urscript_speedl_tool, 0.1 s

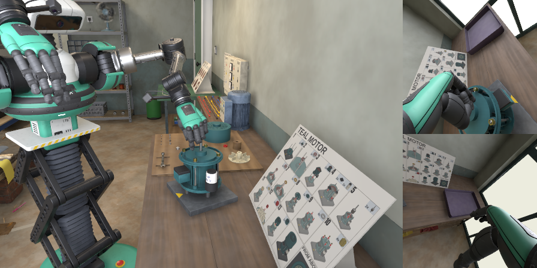R -313 115 550, 0 100 0, 80 0 -60, 96, tips 15 -12 123, 21 106 124, 4 106 125, -13 107 122, -28 104 102. L -28 344 806, 15 99 8, -42 -1 91, 0, tips 22 -44 81, 18 -48 124, 6 -44 74, -10 -40 66, -22 -38 60. Base. Camera 539, 0 35 94, 100 0 0

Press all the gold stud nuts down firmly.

speedl(in_tool([0.000, 0.000, 0.000, 0.00, 0.00, 0.00]), a=5) # right
rq_move(0) # right
set_thumb([0.000, 0.000, 0.000]) # right
set_index([0.000, 0.000, 0.000]) # right
set_middle([0.000, 0.000, 0.000]) # right
set_ring([0.000, 0.000, 0.000]) # right
set_little([0.000, 0.000, 0.000]) # right
speedl(in_tool([0.002, -0.016, 0.057, 0.02, 0.00, 0.11]), a=5) # left
rq_move(255) # left
set_thumb([0.000, 0.000, 0.000]) # left
set_index([0.000, 0.000, 0.000]) # left
set_middle([0.000, 0.000, 0.000]) # left
set_ring([0.000, 0.000, 0.000]) # left
set_little([0.000, 0.000, 0.000]) # left
set_base([0.000, 0.000, 0.00])
